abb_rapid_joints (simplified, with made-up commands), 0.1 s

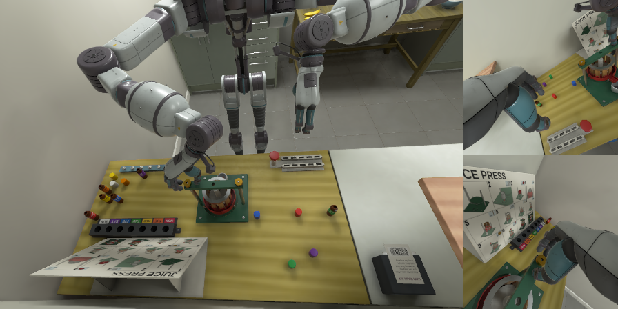R joints 97 33 -99 94 66 -110 137, 712 -198 236, 0 -1 -100, 18 -98 1, 41, tips 21 27 153, 33 89 154, 9 89 154. L joints 114 64 -103 133 62 -74 74, 549 206 351, 1 0 -100, -100 1 -1, 59, tips 21 -18 153, 34 -98 155, 9 -98 155. Torso joints 570. Base. Camera 1045 54 899, -55 -12 -82, -2 99 -13
T_ROB_R: MoveAbsJ [97.4,33.5,-99.4,93.6,65.6,-109.7,137.2], v10, fine, tool0;
T_ROB_R: g_MoveTo 41.1;
T_ROB_R: Set_thumb [20.8,27.2,153.0];
T_ROB_R: Set_index [33.4,88.9,154.1];
T_ROB_R: Set_middle [8.9,88.6,154.2];
T_ROB_L: MoveAbsJ [114.3,63.8,-102.7,133.2,62.2,-74.3,73.6], v10, fine, tool0;
T_ROB_L: g_MoveTo 59.2;
T_ROB_L: Set_thumb [21.1,-18.1,153.0];
T_ROB_L: Set_index [34.0,-97.7,154.5];
T_ROB_L: Set_middle [8.9,-97.9,154.8];
Set_torso [570.4];
Set_base [0.0,0.0,0.0];

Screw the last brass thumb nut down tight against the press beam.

T_ROB_R: MoveAbsJ [99.5,38.6,-102.0,101.2,58.7,-98.8,120.0], v400, fine, tool0;
T_ROB_R: Set_thumb [20.4,26.6,153.0];
T_ROB_R: Set_index [33.4,88.7,154.1];
T_ROB_R: Set_middle [9.1,88.9,154.2];
T_ROB_L: MoveAbsJ [114.2,63.7,-102.8,133.2,62.2,-74.3,73.7], v10, fine, tool0;
T_ROB_L: g_MoveTo 59.3;
T_ROB_L: Set_thumb [21.2,-17.9,153.0];
T_ROB_L: Set_index [34.0,-97.8,154.5];
T_ROB_L: Set_middle [8.8,-97.4,154.7];
Set_base [-0.2,0.0,0.0];
